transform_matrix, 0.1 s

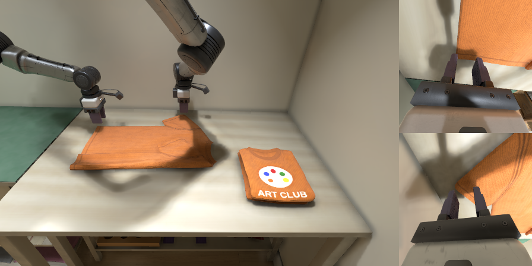R 490 -136 838, 0 -1 -100, -85 -53 0, 33. L 222 118 840, 0 -1 -100, -85 -52 1, 33. Base. Camera -249 -606 1308, 73 38 -57, 48 -88 3
right matrix: 0.525 -0.851 0.004 0.490 -0.851 -0.525 -0.005 -0.136 0.007 -0.001 -1.000 0.838; gripper: 0.033
left matrix: 0.523 -0.852 -0.005 0.222 -0.852 -0.523 -0.006 0.118 0.002 0.007 -1.000 0.840; gripper: 0.033
base: 0.000 0.000 0.000

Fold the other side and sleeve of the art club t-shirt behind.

right matrix: 0.525 -0.851 0.005 0.491 -0.851 -0.525 -0.006 -0.136 0.007 -0.001 -1.000 0.836
left matrix: 0.523 -0.852 -0.005 0.222 -0.852 -0.523 -0.005 0.118 0.002 0.007 -1.000 0.837
